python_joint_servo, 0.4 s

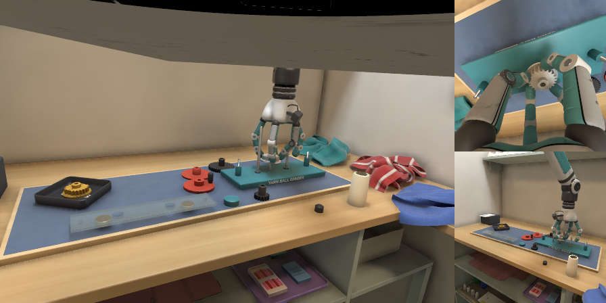R joints 2 65 71 0 44 -43, 708 -20 77, 0 0 -100, 75 66 0, 33, tips 0 -11 147, 37 -12 147, 26 35 148, -11 16 150, -58 -19 147. Torso joints 861. Camera -28 181 289, 96 -8 -27, -7 -100 5
arm.servo_j([0.034, 1.132, 1.237, 0.004, 0.771, -0.755])
arm.gripper.move(0.033)
arm.move_thumb(0.000, -0.011, 0.147)
arm.move_index(0.037, -0.012, 0.147)
arm.move_middle(0.026, 0.035, 0.148)
arm.move_ring(-0.011, 0.016, 0.150)
arm.move_little(-0.058, -0.019, 0.147)
torso.move(0.861)

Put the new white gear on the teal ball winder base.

arm.servo_j([0.032, 1.149, 1.237, 0.005, 0.754, -0.754])
arm.gripper.move(0.018)
arm.move_thumb(0.000, -0.006, 0.144)
arm.move_index(0.032, -0.010, 0.145)
arm.move_middle(0.023, 0.029, 0.147)
arm.move_ring(-0.008, 0.013, 0.148)
arm.move_little(-0.058, -0.019, 0.146)
